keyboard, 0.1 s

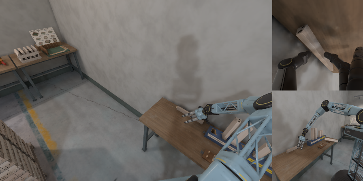R 580 970 780, -5 88 48, -96 9 -27, 41, tips 0 -33 176, 30 121 160, 0 31 178, -30 125 157. Base. Camera 1020, 0 64 77, 100 0 0

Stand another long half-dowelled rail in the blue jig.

> a5 f2 s5
